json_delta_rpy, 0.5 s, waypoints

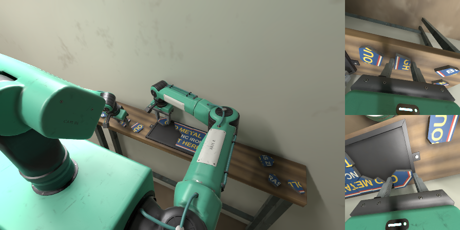R 646 90 42, 7 -1 -100, 10 100 0, 59. L 549 293 23, 35 1 -94, -3 100 0, 48. Base. Camera -25 -283 780, 67 32 -68, 43 -90 0

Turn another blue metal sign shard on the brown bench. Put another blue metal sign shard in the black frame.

{"right": {"position": {"x": 0.0, "y": -0.2, "z": 0.4}, "grip": 0.48}, "left": {"position": {"x": 3.2, "y": 0.1, "z": 16.0}, "rotation": {"roll": -0.2, "pitch": 13.9, "yaw": 0.4}, "grip": 0.46}, "base": {"forward": -0.1, "left": -0.4, "turn_left": 0.0}}
